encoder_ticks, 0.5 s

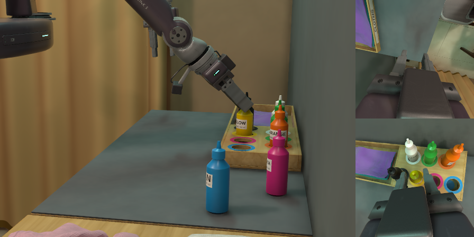R joints -20 44 59 32 8 0 -7, 655 24 114, 66 24 -71, 33 -94 -1, 42. L joints 18 18 25 108 4 25 -111, 410 296 200, 8 0 -100, -100 -1 -8, 40. Torso joints 816. Base. Camera 724 -1203 337, -17 96 -21, 98 18 1
1824,2554,2718,2408,2134,2054,1970,42,2251,2253,2332,3272,2089,2332,789,40,816,0,0,2048

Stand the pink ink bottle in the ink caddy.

1832,2422,2768,2468,2144,2075,1956,42,2251,2254,2331,3271,2088,2333,789,40,816,0,0,2048
